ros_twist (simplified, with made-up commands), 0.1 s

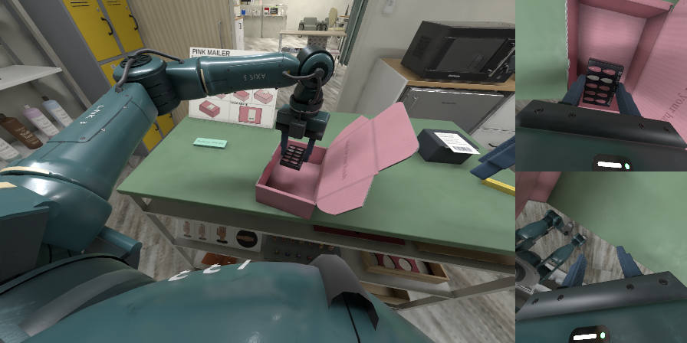R 449 -264 1081, -1 16 -99, 82 -56 -10, 55. L 480 64 984, 0 0 -100, -8 -100 0, 54. Base. Head 21 46. Camera 104 29 1284, 65 25 -71, 36 -93 0

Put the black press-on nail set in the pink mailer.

right_twist: {linear: {x: 0.000, y: 0.000, z: 0.000}, angular: {x: 0.00, y: 0.00, z: 0.00}}
right_gripper: {position: 0.055}
left_twist: {linear: {x: 0.002, y: -0.048, z: -0.024}, angular: {x: 0.00, y: 0.00, z: 0.00}}
left_gripper: {position: 0.044}
cmd_vel: {linear: {x: 0.000, y: 0.000}, angular: {z: 0.00}}
head: {pan: 0.00, tilt: 0.00}
